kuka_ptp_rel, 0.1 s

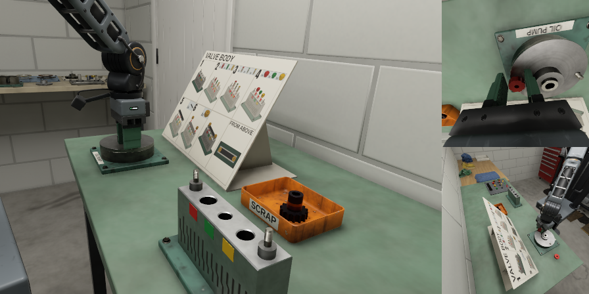R joints -24 21 111 0 48 32, 442 171 64, 0 -1 -100, 13 99 -1, 34. Torso joints 467. Camera 154 -492 297, 62 72 -33, 77 -64 4

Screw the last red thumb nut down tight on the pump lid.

PTP_REL {A1 -0.03, A2 -1.08, A3 -0.53, A4 0.01, A5 1.60, A6 0.01}
